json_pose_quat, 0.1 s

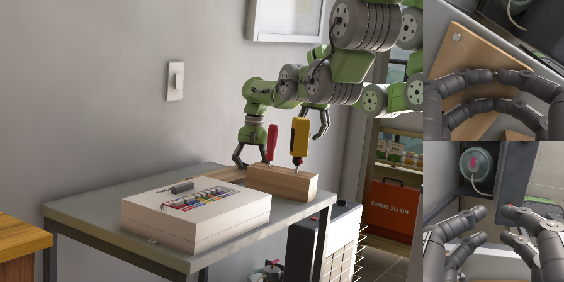R 439 -373 965, 0 0 -100, -98 -18 0, 14, tips 19 -15 146, 18 15 147, -18 15 147, -18 -16 147. L 534 -154 855, 0 0 -100, -87 -50 0, 3, tips 18 10 130, 18 -9 130, -18 -6 130, -18 7 130. Base. Camera -371 1343 1313, 57 -80 -21, -80 -59 8
{"right": {"position": [0.439, -0.373, 0.965], "rotation": [0.001, 0.767, -0.642, -0.001], "gripper": 0.014, "thumb": [0.019, -0.015, 0.146], "index": [0.018, 0.015, 0.147], "middle": [-0.018, 0.015, 0.147], "ring": [-0.018, -0.016, 0.147]}, "left": {"position": [0.534, -0.154, 0.855], "rotation": [0.001, -0.865, 0.502, -0.001], "gripper": 0.003, "thumb": [0.018, 0.010, 0.130], "index": [0.018, -0.009, 0.130], "middle": [-0.018, -0.006, 0.130], "ring": [-0.018, 0.007, 0.130]}, "base": [0.000, 0.000, 0.000]}

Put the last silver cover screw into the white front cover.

{"right": {"index": [0.018, 0.015, 0.146], "middle": [-0.018, 0.016, 0.147], "ring": [-0.018, -0.015, 0.147]}, "left": {"position": [0.534, -0.154, 0.863], "rotation": [0.002, -0.865, 0.502, 0.000], "gripper": 0.000, "thumb": [0.018, 0.008, 0.130], "index": [0.018, -0.006, 0.129], "middle": [-0.018, -0.004, 0.129], "ring": [-0.018, 0.005, 0.129]}}
